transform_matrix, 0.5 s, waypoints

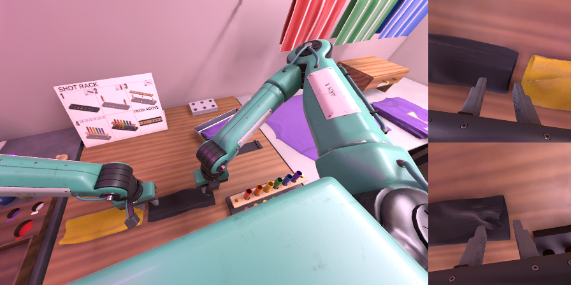R 336 -86 878, -1 6 -100, -7 -100 -6, 40. L 357 142 874, 0 -6 -100, 7 100 -6, 39. Base. Camera 127 -25 1418, 60 -22 -77, -35 -94 0
right matrix: 0.997 -0.071 -0.008 0.336 -0.071 -0.996 0.061 -0.086 -0.012 -0.061 -0.998 0.878; gripper: 0.040
left matrix: -0.998 0.067 -0.002 0.357 0.067 0.996 -0.057 0.142 -0.002 -0.057 -0.998 0.874; gripper: 0.039
base: 0.000 0.000 0.000

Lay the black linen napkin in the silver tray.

right matrix: 0.997 -0.072 -0.009 0.330 -0.071 -0.995 0.063 -0.083 -0.013 -0.063 -0.998 0.871
left matrix: -0.998 0.069 -0.001 0.351 0.069 0.996 -0.051 0.144 -0.003 -0.051 -0.999 0.867
